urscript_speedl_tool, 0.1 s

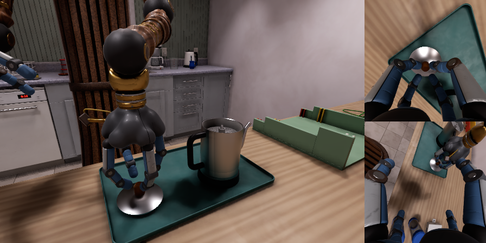R -388 113 381, 61 78 13, 9 10 -99, 195, tips 0 -110 179, 109 0 179, 0 109 179, -109 0 179. L -104 291 382, 0 100 0, -62 0 78, 35, tips 0 28 178, 27 0 179, 0 -27 179, -27 0 178. Camera 363, 0 36 93, 100 0 0

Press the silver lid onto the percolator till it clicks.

speedl(in_tool([0.000, 0.000, 0.000, 0.00, 0.00, 0.00]), a=5) # right
rq_move(0) # right
set_thumb([0.000, 0.000, 0.000]) # right
set_index([0.000, 0.000, 0.000]) # right
set_middle([0.000, 0.000, 0.000]) # right
set_ring([0.000, 0.000, 0.000]) # right
speedl(in_tool([0.001, 0.002, 0.088, 0.00, 0.00, 0.00]), a=5) # left
rq_move(205) # left
set_thumb([0.000, 0.000, 0.000]) # left
set_index([0.000, 0.000, 0.000]) # left
set_middle([0.000, 0.000, 0.000]) # left
set_ring([0.000, 0.000, 0.000]) # left
